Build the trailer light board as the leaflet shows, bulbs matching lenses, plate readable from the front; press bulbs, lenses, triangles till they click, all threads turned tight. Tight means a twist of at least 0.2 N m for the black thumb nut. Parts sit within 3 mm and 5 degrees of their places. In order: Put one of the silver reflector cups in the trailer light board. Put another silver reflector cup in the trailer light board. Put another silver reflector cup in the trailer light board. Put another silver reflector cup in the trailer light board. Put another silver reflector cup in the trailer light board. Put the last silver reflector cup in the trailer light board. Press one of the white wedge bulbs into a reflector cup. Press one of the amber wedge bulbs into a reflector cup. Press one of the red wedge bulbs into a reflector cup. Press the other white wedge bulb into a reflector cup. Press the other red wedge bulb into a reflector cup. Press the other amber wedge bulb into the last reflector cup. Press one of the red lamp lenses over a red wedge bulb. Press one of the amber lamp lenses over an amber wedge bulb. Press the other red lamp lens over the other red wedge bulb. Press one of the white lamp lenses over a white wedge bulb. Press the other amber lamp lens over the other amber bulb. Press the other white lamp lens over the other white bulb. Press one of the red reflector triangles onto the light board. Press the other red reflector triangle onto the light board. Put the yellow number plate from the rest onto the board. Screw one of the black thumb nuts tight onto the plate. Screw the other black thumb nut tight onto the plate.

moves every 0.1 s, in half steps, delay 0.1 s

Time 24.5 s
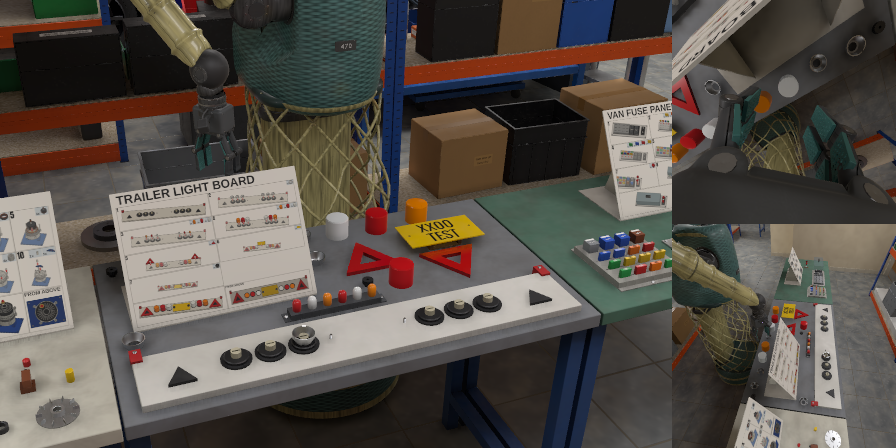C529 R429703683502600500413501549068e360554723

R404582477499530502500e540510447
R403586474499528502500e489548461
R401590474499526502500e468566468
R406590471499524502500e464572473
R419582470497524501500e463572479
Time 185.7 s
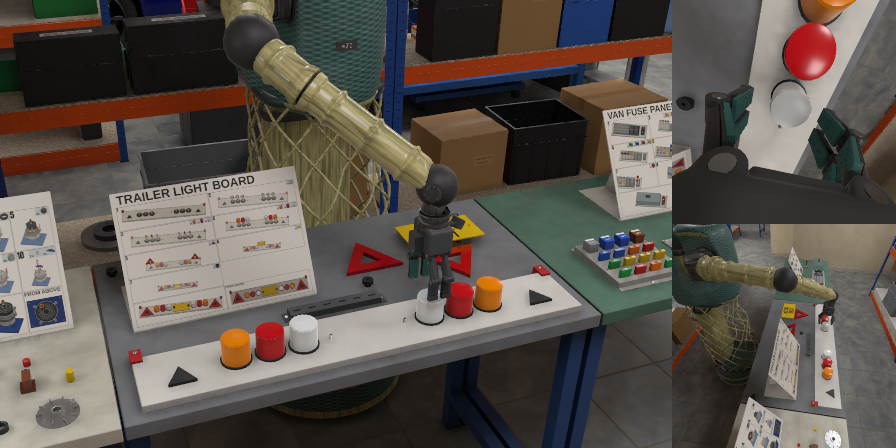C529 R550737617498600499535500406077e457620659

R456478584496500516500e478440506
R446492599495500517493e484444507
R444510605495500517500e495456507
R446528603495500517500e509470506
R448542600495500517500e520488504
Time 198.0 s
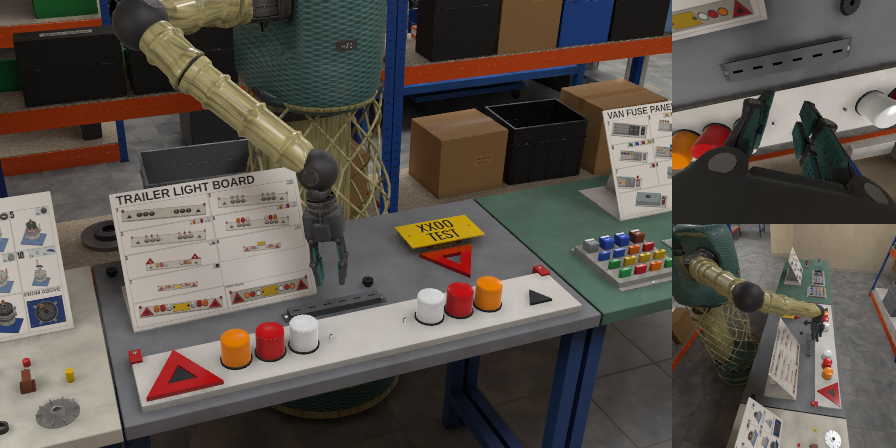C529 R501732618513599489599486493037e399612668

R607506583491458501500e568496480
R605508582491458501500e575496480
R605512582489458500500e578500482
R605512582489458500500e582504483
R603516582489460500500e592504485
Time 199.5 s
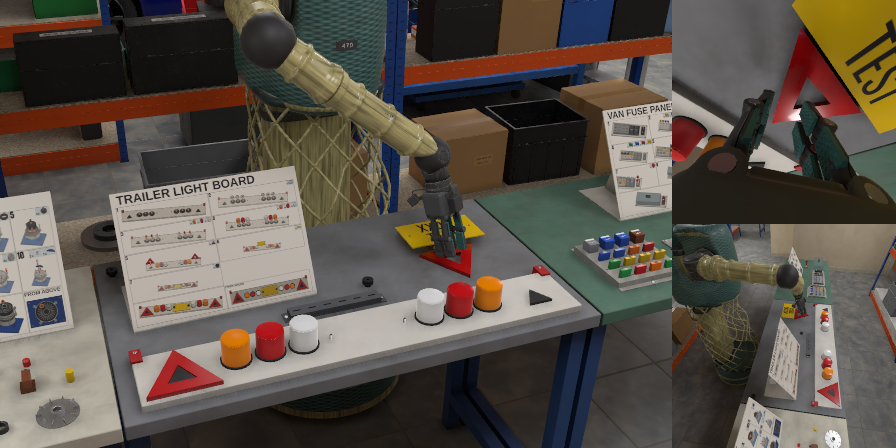C529 R571749673523595480564500577037e465620661

hold
R500500500
hold
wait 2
R499516497
R499532497
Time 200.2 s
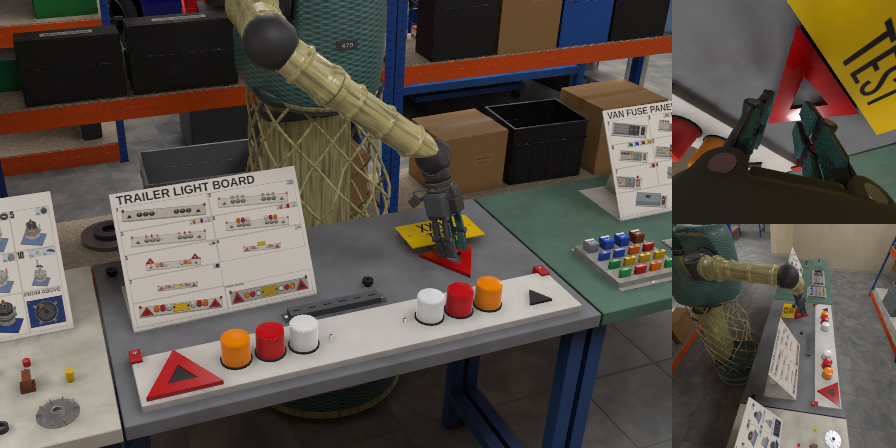C529 R571750673524595481563500577037e466620661

R499534497e504528500
R500524500e498526499
R499512502e498510499
hold
R502498501
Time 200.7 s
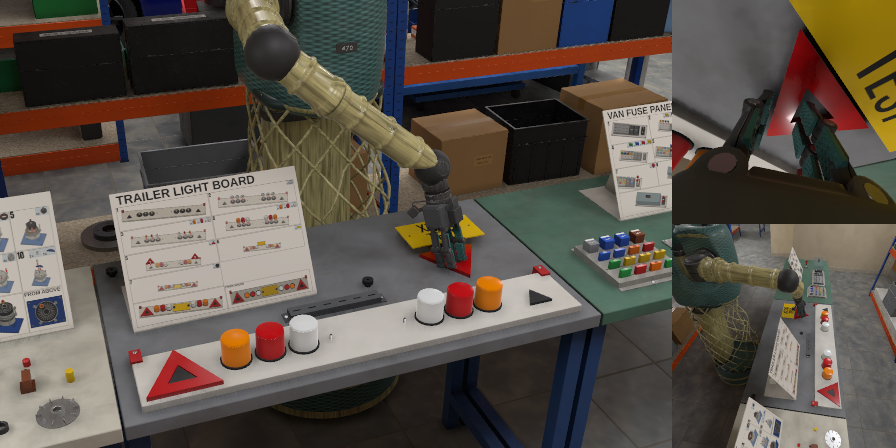C529 R571757673524595481563500577037e467626661

hold
hold
hold
R500500500500500500477
hold
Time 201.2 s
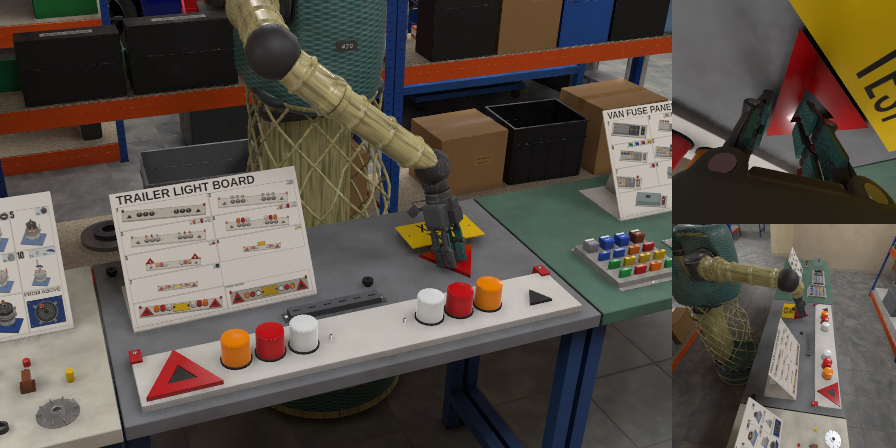C529 R571756673524595481564500577037e468625661

hold
hold
R503492499500502500500
R503480497500504500500
R513466490502512501500
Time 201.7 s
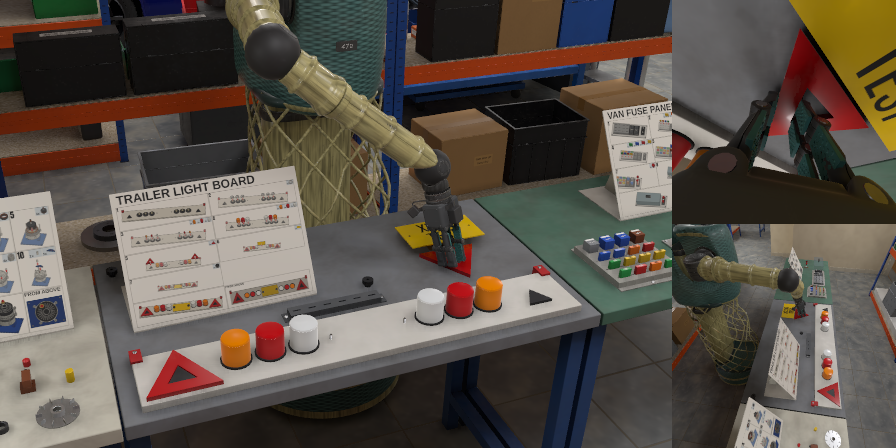C529 R571756673524595481564500577025e468625661

R526454478504522501500e516480504
R544448464503534503500e526484506
R561446449503546503500e548490510
R573452434503554503500e559494515
R578464423501560503500e574510519
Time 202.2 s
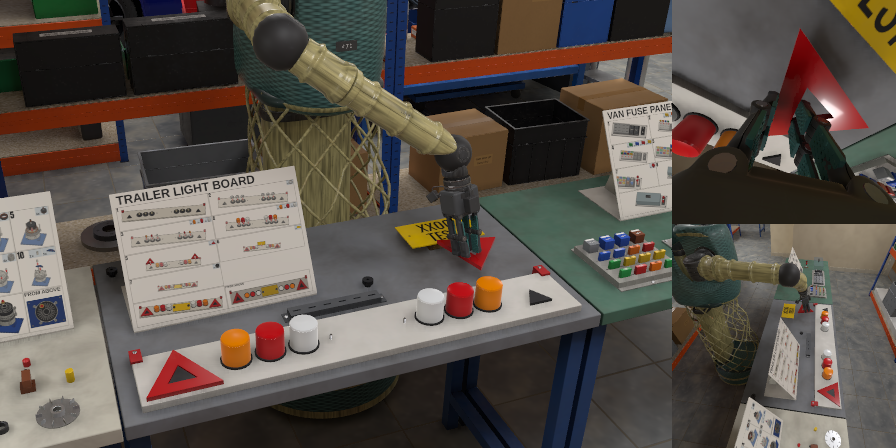C529 R580744665516596478582499558025e474620662

R577478419497560501500e577522522
R578490417496558499500e586526528
R568506421496552499500
R555514427494544500500
R537522439492536499500e554546526
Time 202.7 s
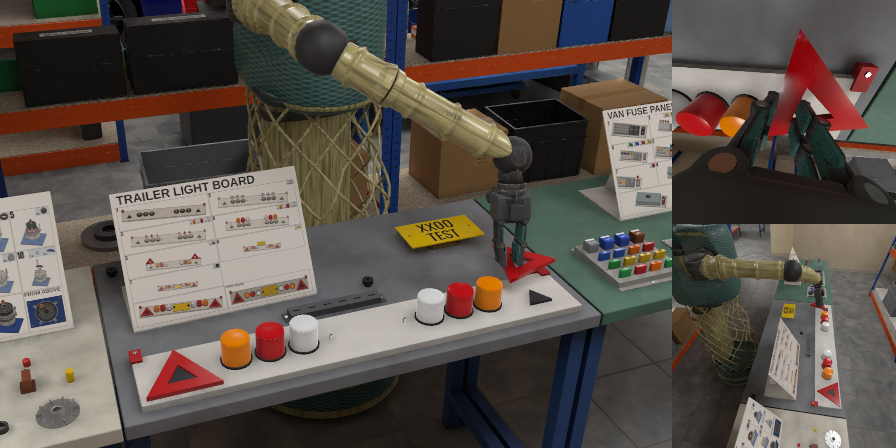C529 R601739643501596474600501507025e495626669

R524524451492526499500e539548520
R510524463494516498500
R504516478496508499500
R502512490498504499500
hold
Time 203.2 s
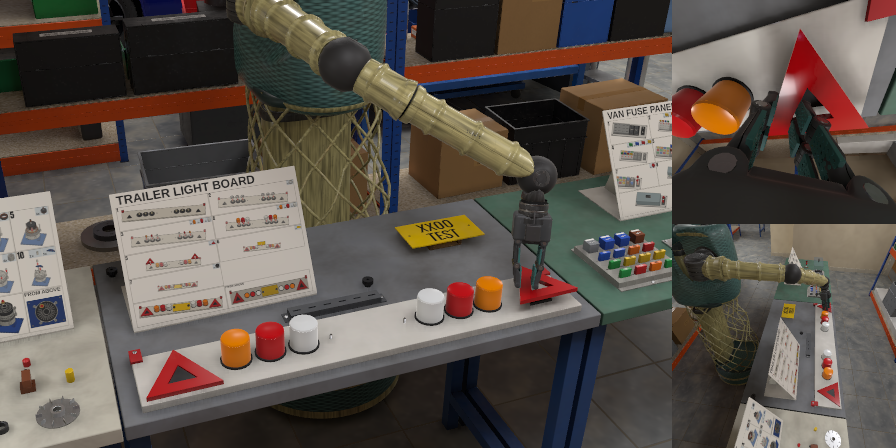C529 R607745631495595470599500484025e506637674

hold
hold
hold
hold
R499510497
R497520497
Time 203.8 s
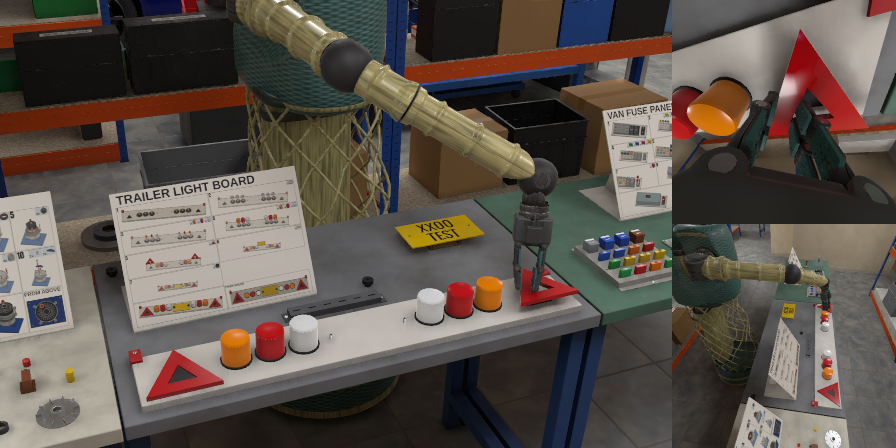C529 R608746631495595470599500484025e506637675

R498522499
R500516500
R500512500
R498508499
R498504499
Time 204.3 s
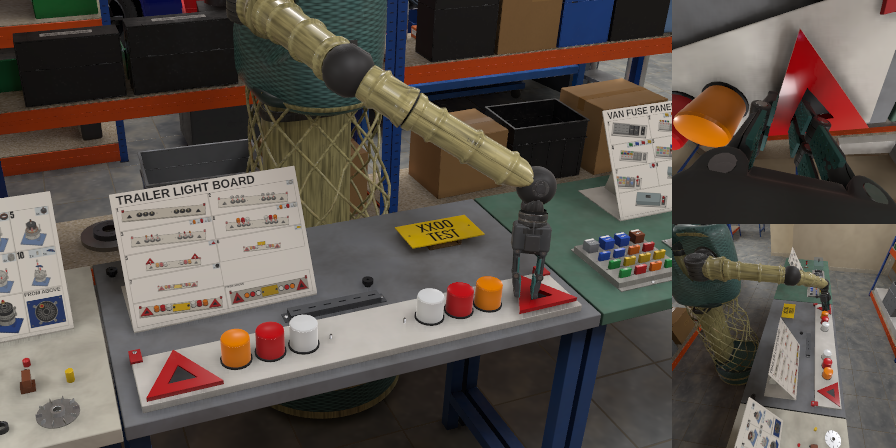C529 R607751630495595470599500484025e507640675

hold
R500500500
hold
R500500500500500500510
R500500500500500500509
R500498500
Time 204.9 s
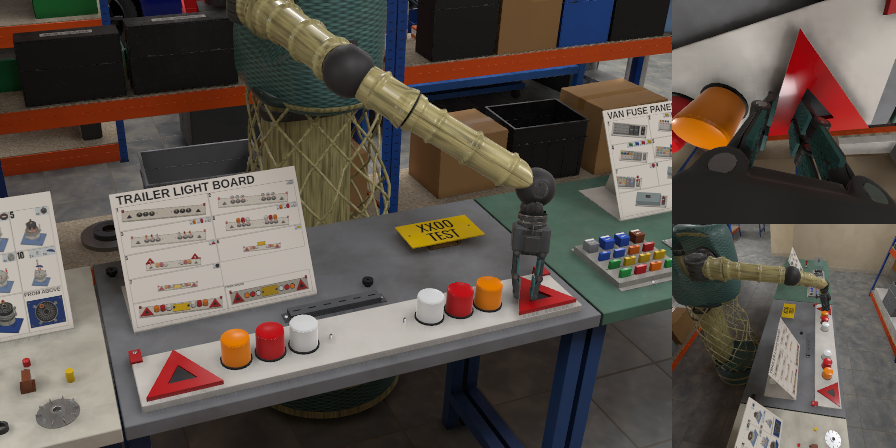C529 R607751630495595470599500484028e507641675

R500488500
R502480501503500499503
R510484502512500498500
R518496503520500497510e504528506
R526504504527500496500e513550511
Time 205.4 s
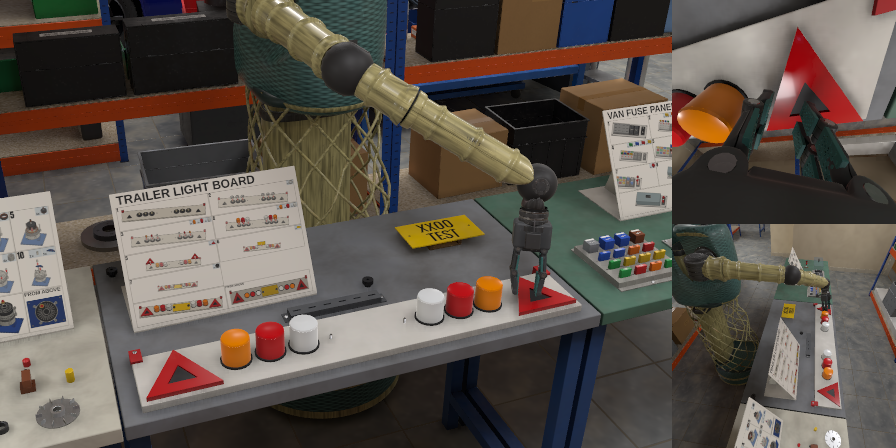C529 R608748630496596474599500484037e507640675

R529508503532500495500e526556521
R525508501528500494500
R518512503519500495500
R506522500510500497500
R504528501
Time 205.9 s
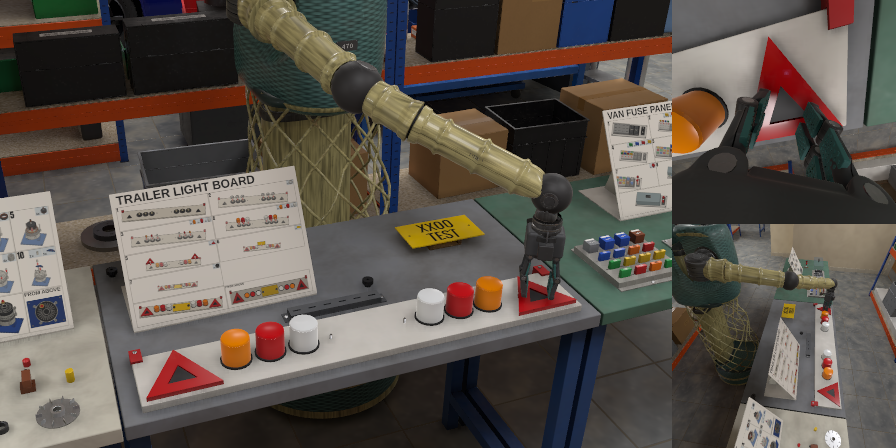C529 R615750631500600499599500484046e513652680

R501526503
R501528503
R499530502
hold
hold
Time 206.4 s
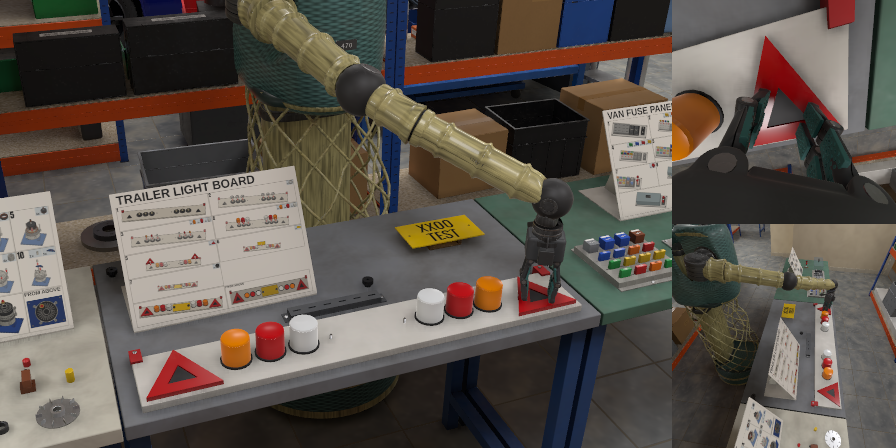C529 R615752631500600500599500484047e515654683

R501514503500500500503
R501498503500500500508
R499482504
R495468507498504499516
R485464522498512499500e460464471
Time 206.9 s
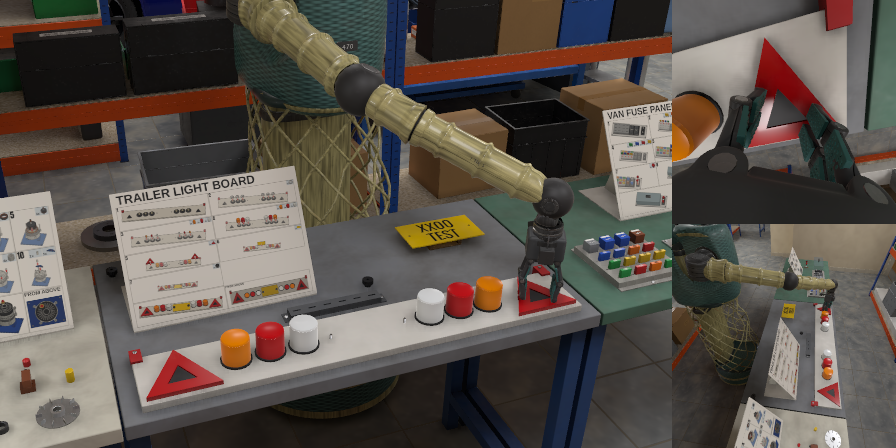C529 R615751631500600500599500484055e514652681

R473470541498520499524e445458461
R459474561499528497500e424452453
R446478582501534498522e421442456
R436482597500540500500e422442463
R433486605500542500511e428450469
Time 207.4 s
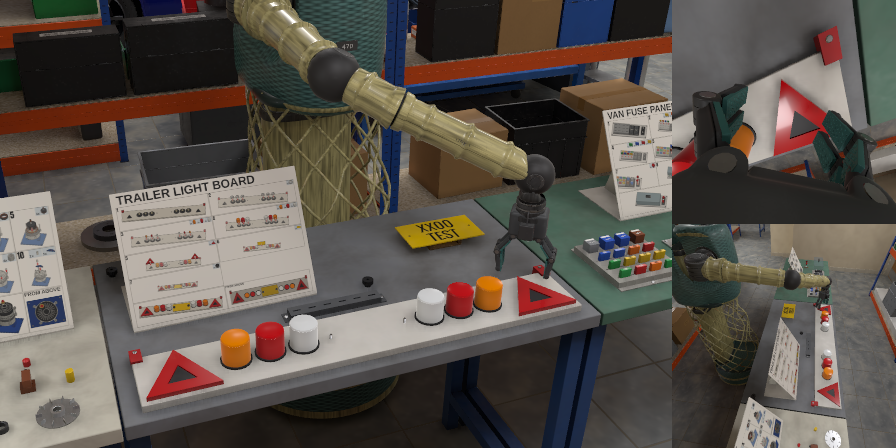C529 R606744645501600498593498463101e497639670

R432496606501544498500
R433498605501546498500e449458482
R432504606501546498500
R434508607501544498500e463476490
R436518606503542499500e471490493
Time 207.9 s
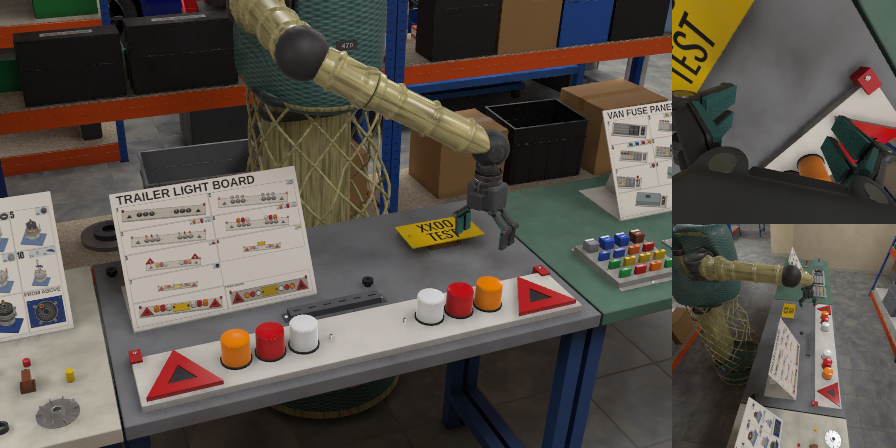C529 R587742673502600495569494428112e482626664

R439524600502538501500e483502495
R445528590500532500500e489510496
R455530577501526498500e494514500
R462534563502520501500e500522500
R472528545502514501500e498522499
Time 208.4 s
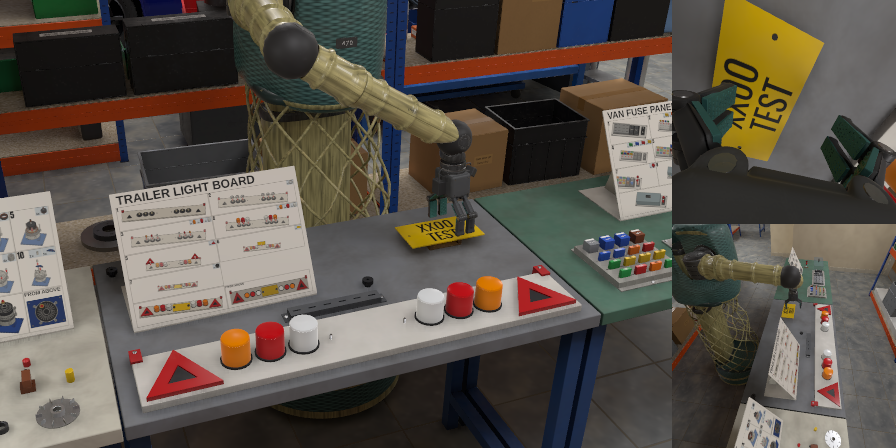C529 R572748698503600493542493409112e477626663

R483514526500508500500e501510498
R489512517500504500500
R496506511
hold
R500500500
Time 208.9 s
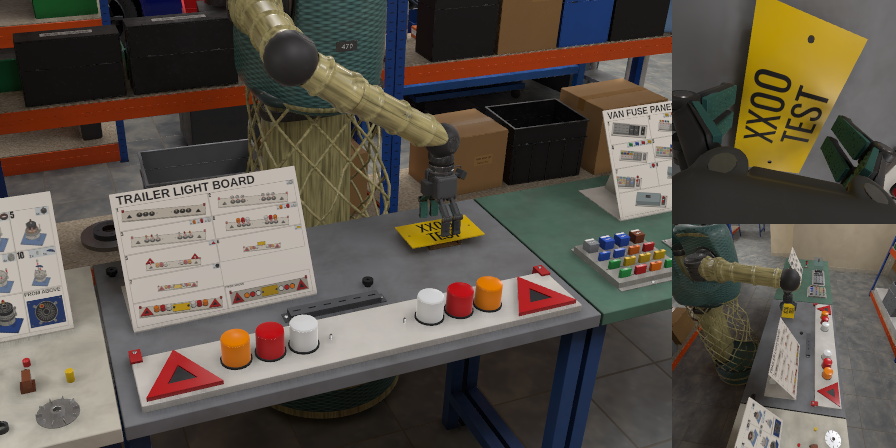C529 R567753706502600493535493406112e477630663

hold
R500500500
R501510498
R501520496
R504518495
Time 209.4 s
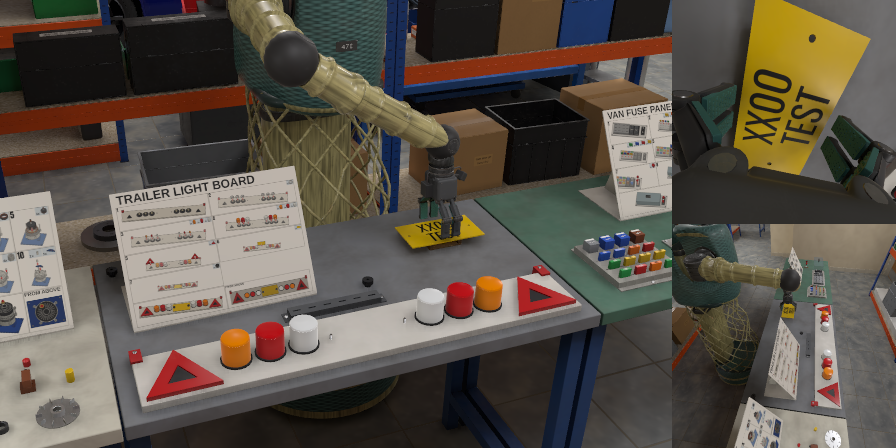C529 R567755705502600493535493407112e477630663

R504510495
R501506496502500501500
R501504496506500502500
R501502498506500502500
R500502500506500502500
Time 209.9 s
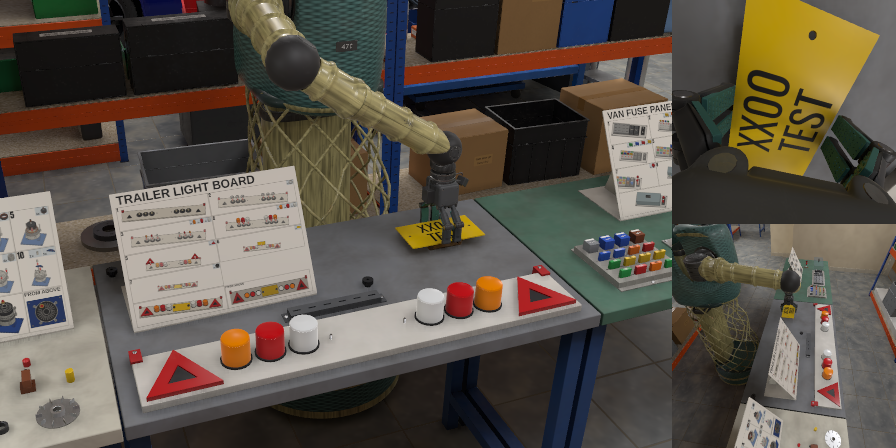C529 R568757704501600496535496406112e478632663

R500502500506500502500
R500502500506500502500
Re490512498
hold
hold
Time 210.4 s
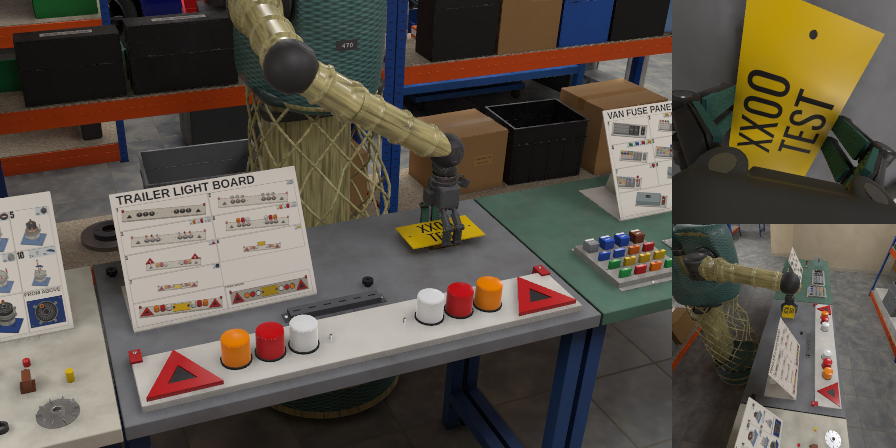C529 R568758704499600500535500406112e476634663

hold
R502498501500500500486
hold
hold
hold
hold
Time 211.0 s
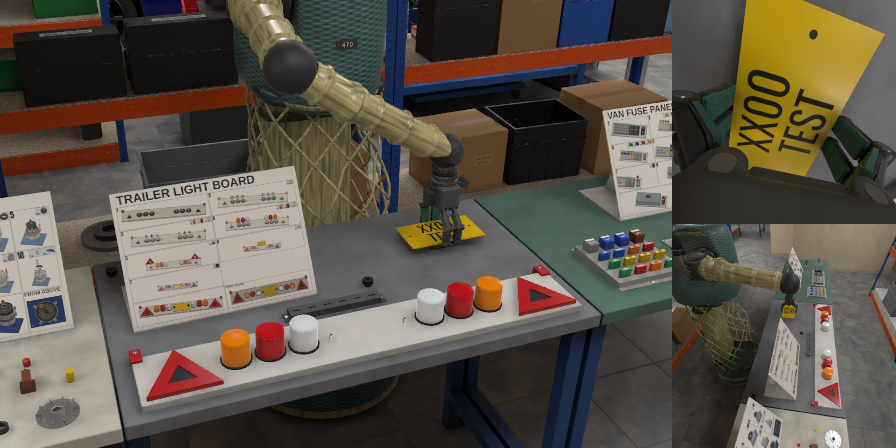C529 R568758704500600500535500406112e476634663

hold
hold
hold
R500498500
R498482499
R495464496
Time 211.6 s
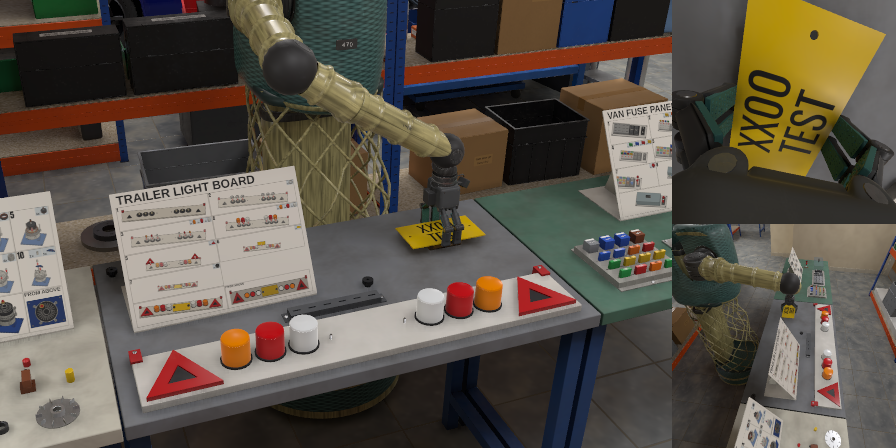C529 R568757704500600500535500406110e476634663

R482446480
R469438460
R450436435e415456486
R434442418e397464487
R425450408e398460492
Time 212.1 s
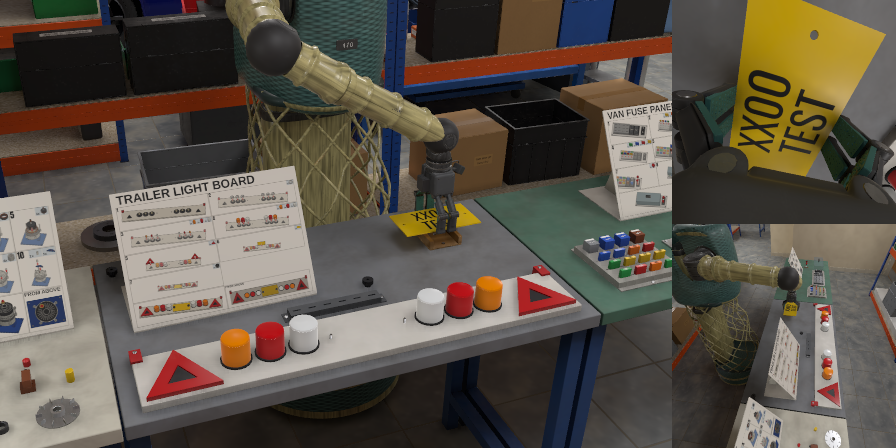C529 R561743695500600500535500406110e465623660

R426456404e400458497
R430464399e405472501
R434470394e417482504
R439472388e427484505
R442478387e435490507
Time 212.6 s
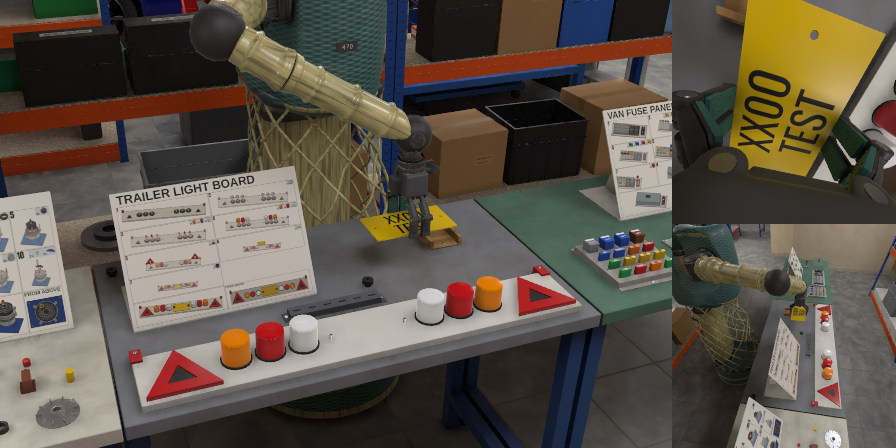C529 R542732668500600500535500406110e438614660

R449480385e446496506
R455484381e459502505
R457490380e471508503
R460494379e482512502
R462506379e494516500
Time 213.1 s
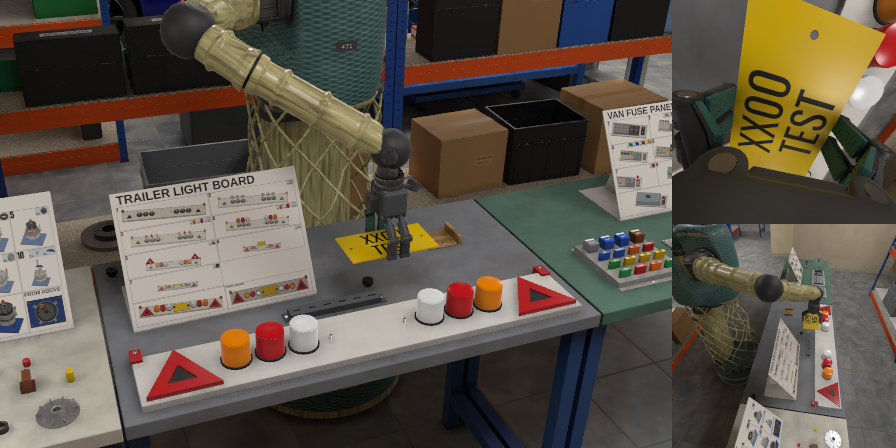C529 R528727636500600501535501406110e424615661

R465520383e506530496
R471540398e515538495
R480558419e524544494
R488574444
R492580465
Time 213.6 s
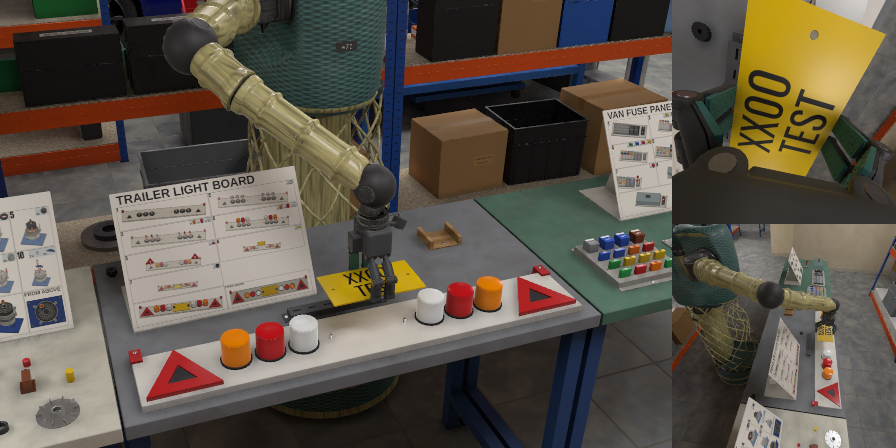C529 R519736606500600502535502406110e427624660

R498576484e522548498
R501560496e513546499
R505542504
R504526506
R504508501
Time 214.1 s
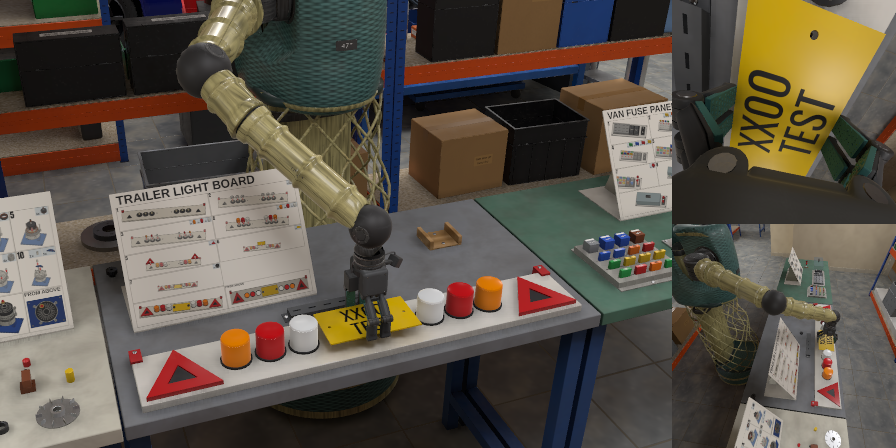C529 R518754601500600501535501406110e432636659

hold
hold
hold
R501506503
R503514503
R501518503
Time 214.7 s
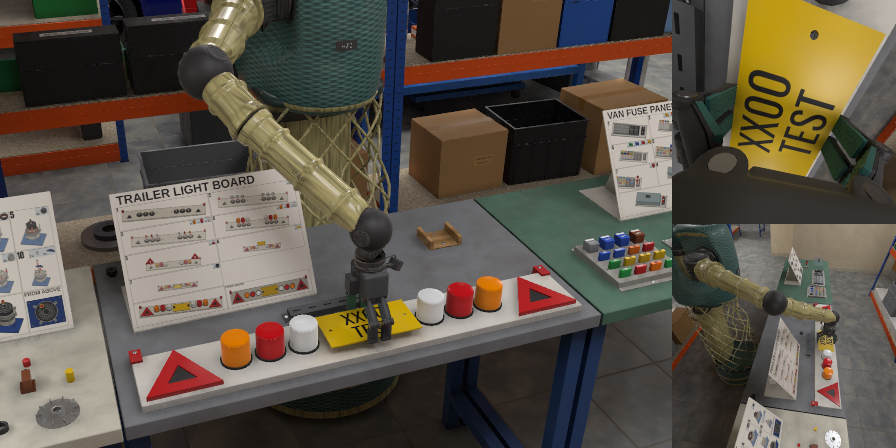C529 R518755601500600500535501406110e433637659

R500514500
R500512500497500501500
R502508501
R501506503
hold
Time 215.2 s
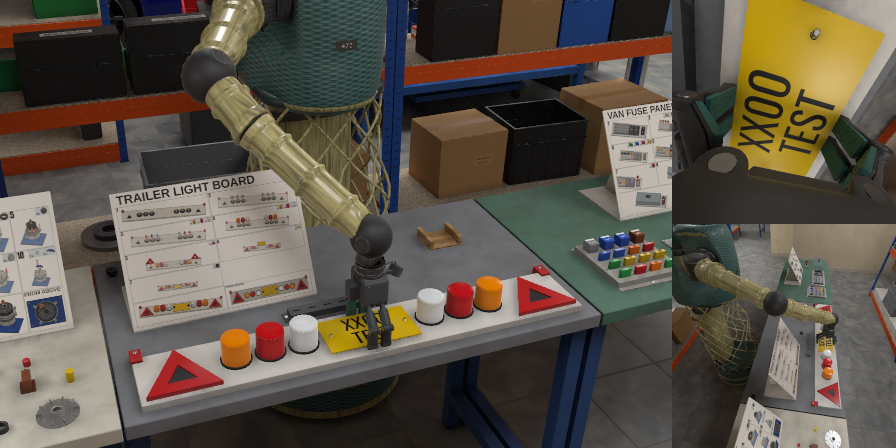C529 R518759601499600500535500406110e434638659

hold
R501502503
R499500502500500500510
hold
hold
R502498501
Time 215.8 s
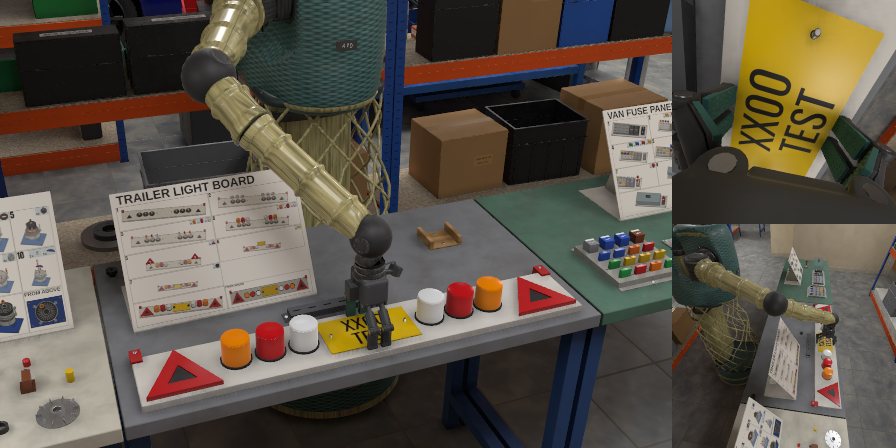C529 R518759601500600501535501406112e434639659

hold
hold
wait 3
R501482503
R500462506500500500467e483482500
R501446524
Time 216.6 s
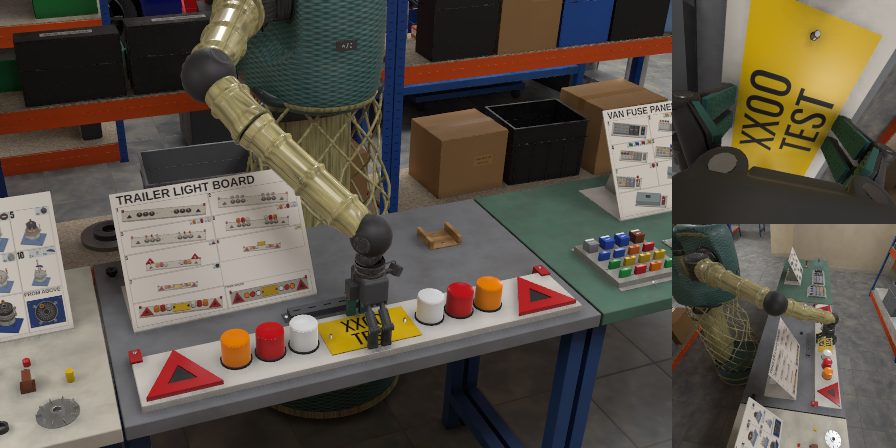C529 R518758602500600500535501406112e434637659

R501440552500500500460
R505438579500500500461e462444504
R504448603502500501478e461450506
R509470618e467464506
R510492622e476474506
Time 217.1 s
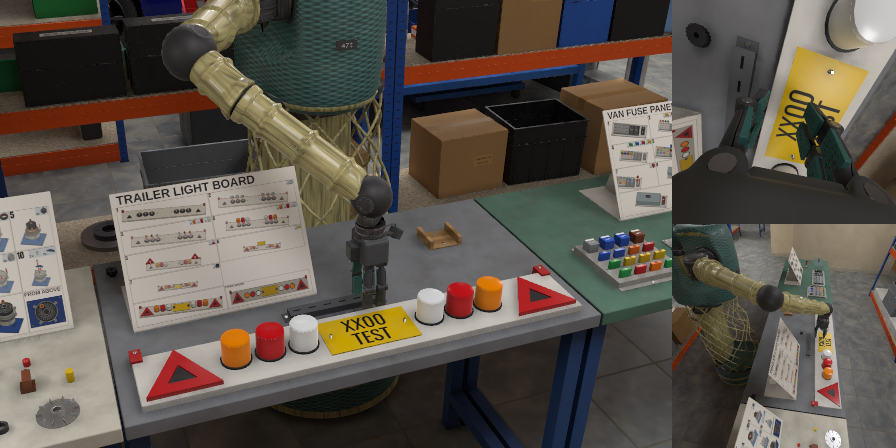C529 R519742618500600499535500406047e424624660

R508510611e490486503
R501524595502500501500e493500502
R498528575e496508500
R498526555e498514499
R500520537e503510499
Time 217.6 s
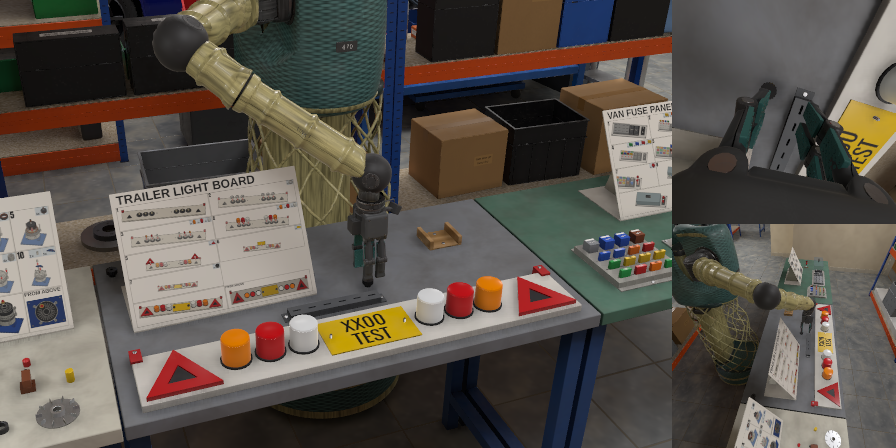C529 R520745645500600499535499406047e420622661

R502514522
hold
hold
hold
hold
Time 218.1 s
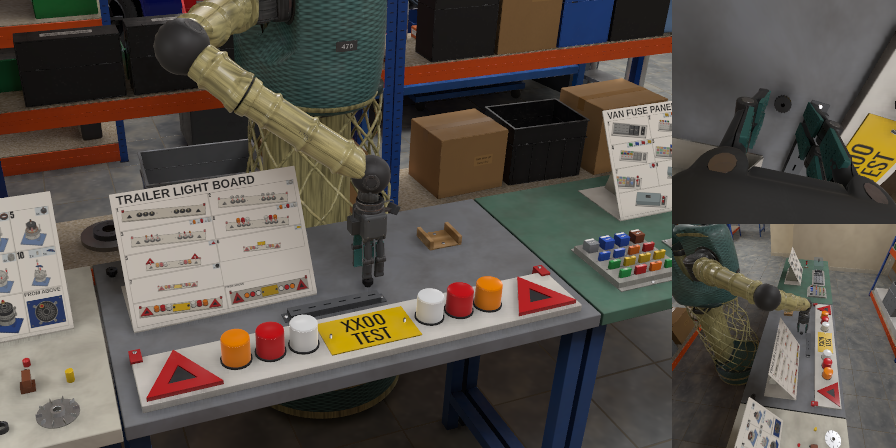C529 R520748651500600500535500406047e421623661

R503512503
R504526506
R502534505
R501536503
R499528502e503522499
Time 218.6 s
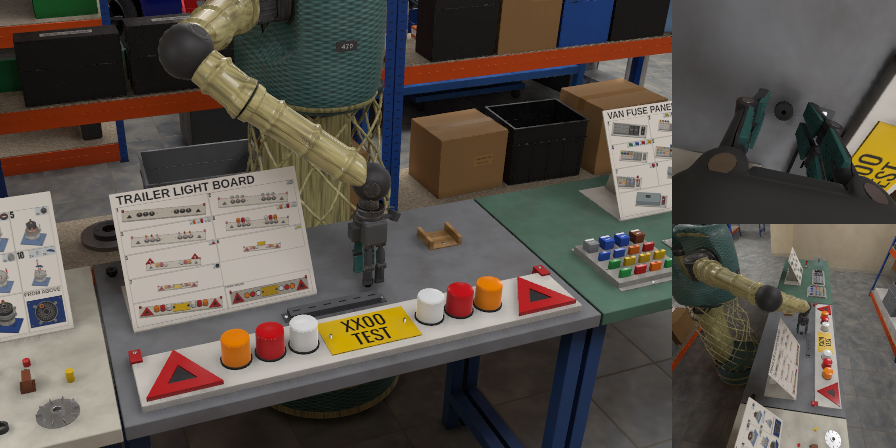C529 R520754651500600500535500406047e423625660

R500516500
hold
hold
hold
R499500502500500500466
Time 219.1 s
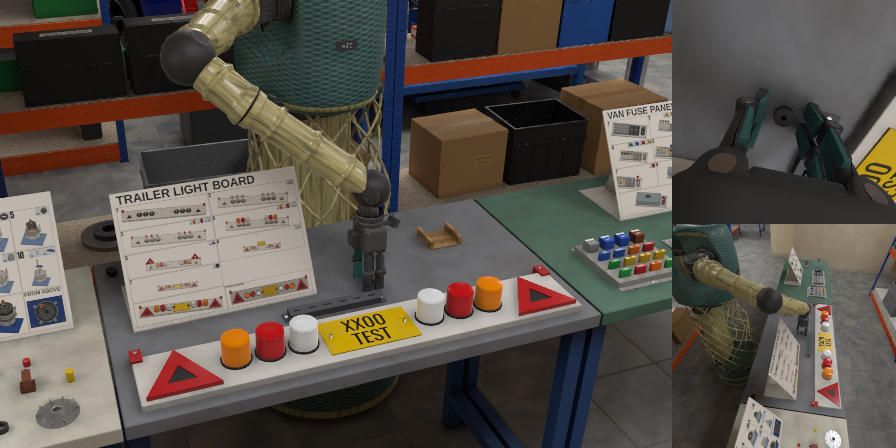C529 R520757651500600500535500406047e424629660

hold
R500500500
hold
hold
hold
R500490500
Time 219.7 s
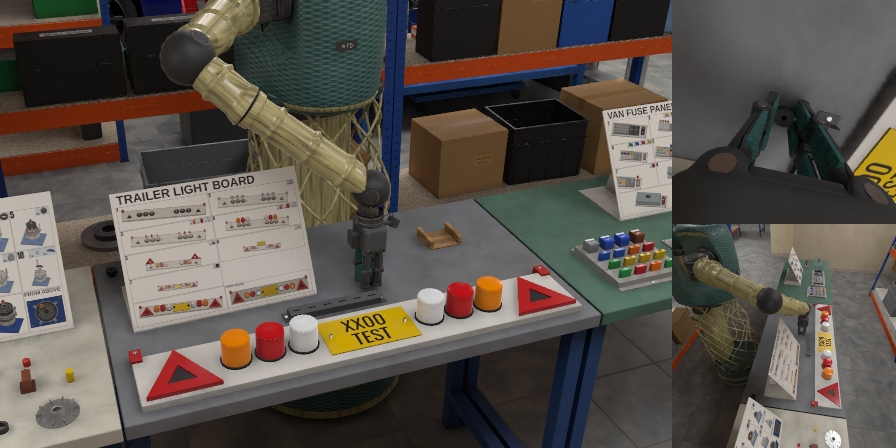C529 R520757651500600500535500406023e424629660

R501476498
R508460486
R516452465e497478501
R525450441500500500500e509484499
R534452419e520488497
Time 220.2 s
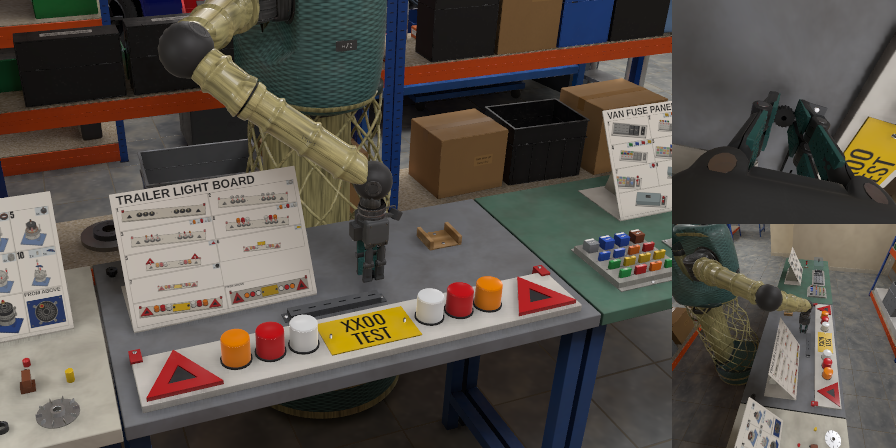C529 R521750648500600500535500406023e423624660

R540458404e536492495
R540472400e545502494
R538482403e550512494
R535492413e547520495
R529502427e545522496
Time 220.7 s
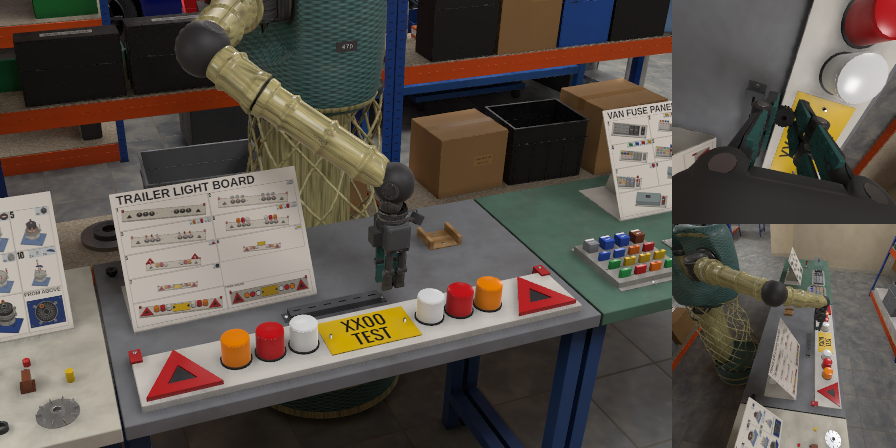C529 R532740623500600501535501406023e433624659

R526510446e540526497
R520514465
R514514482
R507508492
R503502497
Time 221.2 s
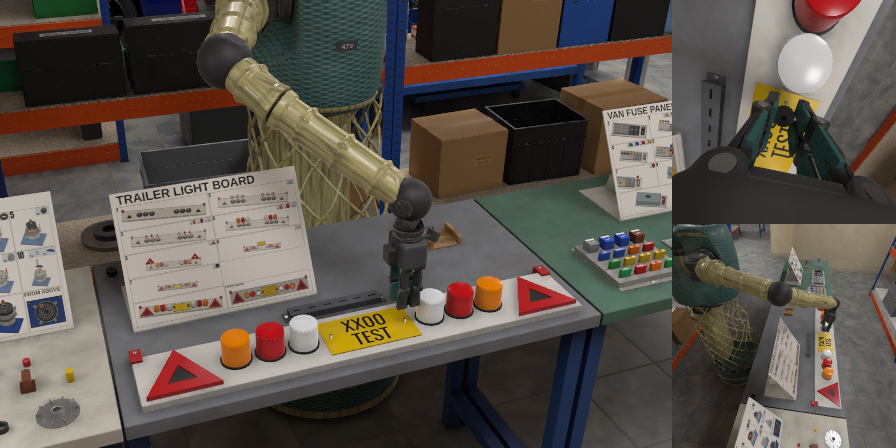C529 R538742609500600501535501406023e443630659

hold
hold
hold
R499516502
R500532500
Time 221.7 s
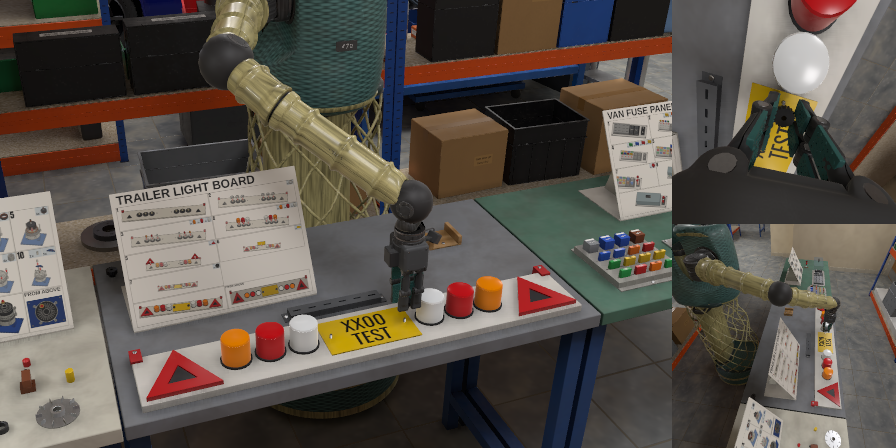C529 R538743609500600500535500406023e444630659

R500534500
R500524500
R499518502
R499514502
R500508500
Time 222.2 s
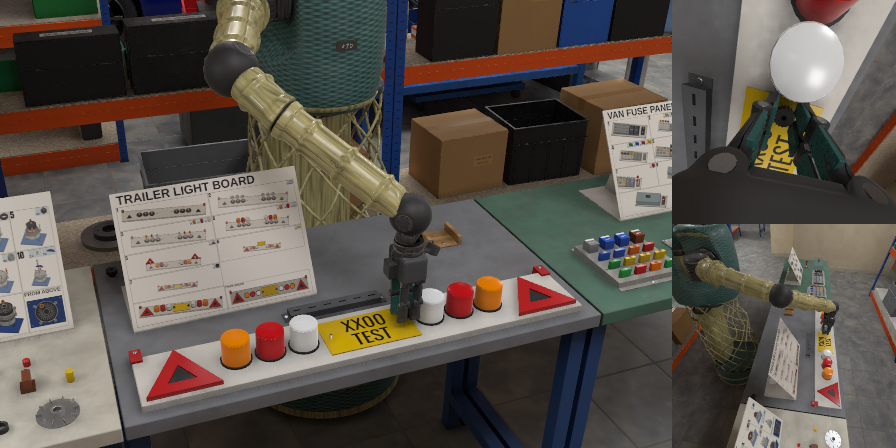C529 R538751609500600500535500406023e446634659

hold
R500500500
hold
R500500500500500500510
R500500500500500500505
R502500501
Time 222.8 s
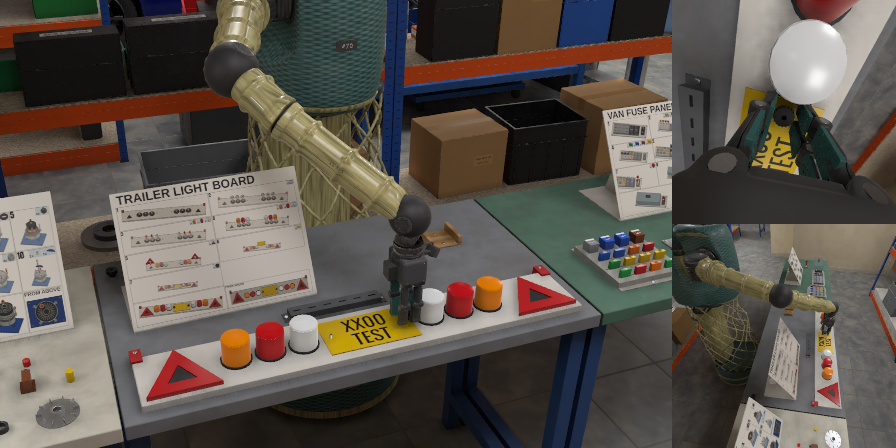C529 R538751609500600500535500406033e446635659

R510500497e506512500
R513502494e513510501
R506502507e504498500
R498502516e487496499
R485502511
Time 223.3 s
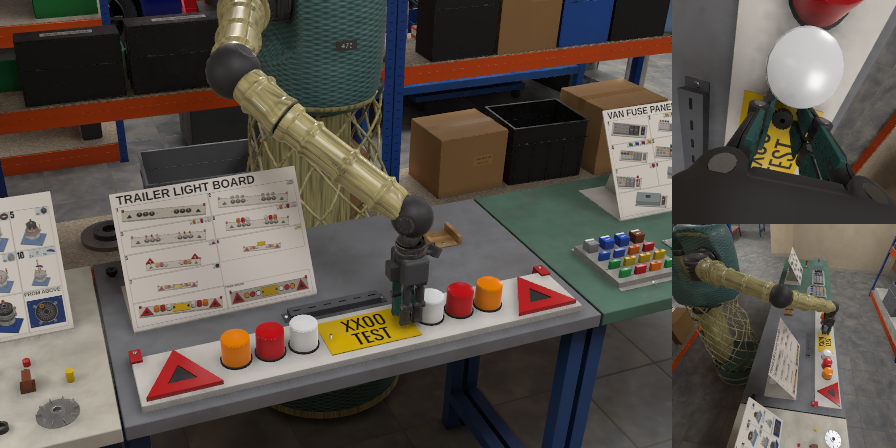C529 R539752609500600500535500406029e447636659

R471500502
R465500497
R464500492
R479500487
R498500484
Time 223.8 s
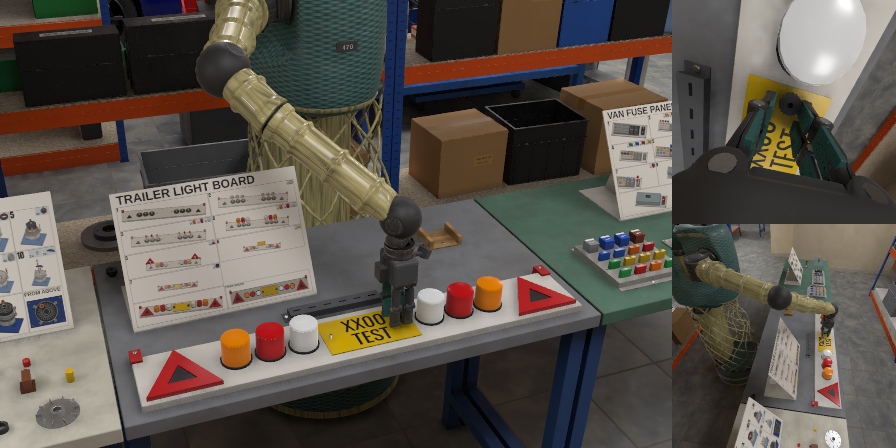C529 R533752607501600499535499406029e442635659

R516498491
R530498501e522510500
R539498505
R536498506498502499500
R521498513
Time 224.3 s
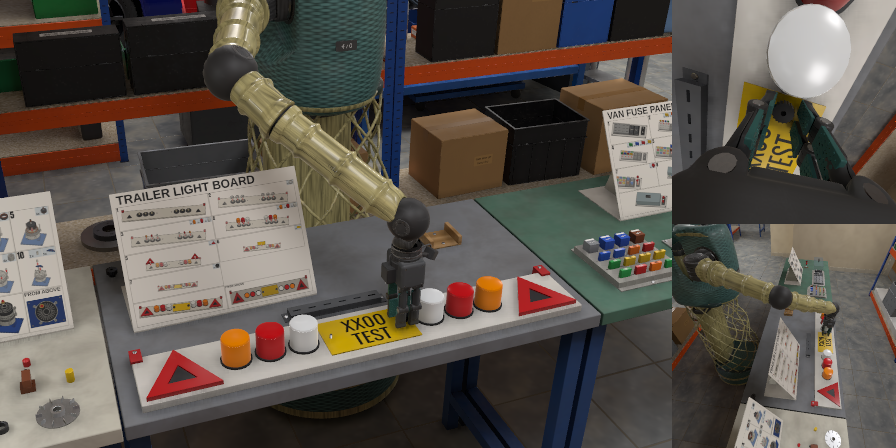C529 R538752608500600501536501407030e446637659

R501498520
R485498511
R472498500
R467498497
R464498492e474500500
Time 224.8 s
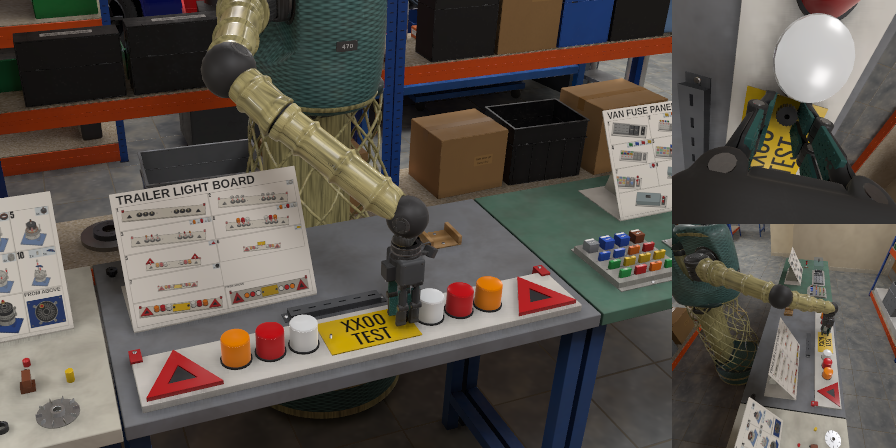C529 R536752609501600499535499406030e445635659

R479498487e487508501
R498498484e506512500
R517498490
R530500501
R539500505
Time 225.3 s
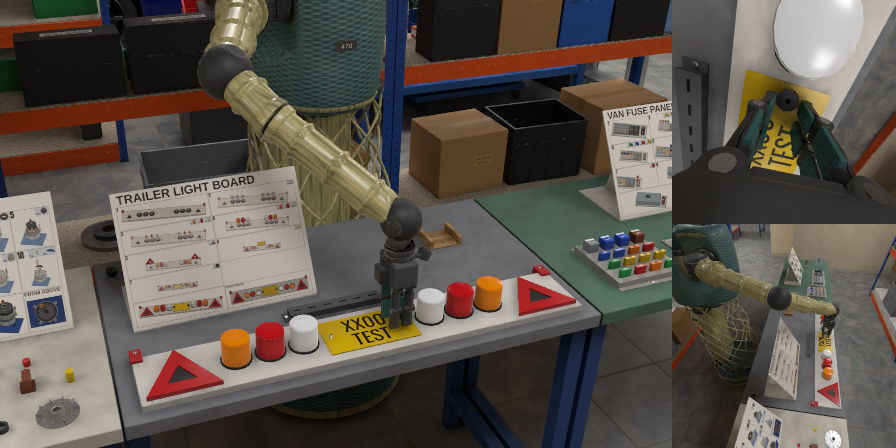C529 R534752607500600501535501406030e443636659

R536498506
R521498513
R501498520
R485498511e474496500
R472498500
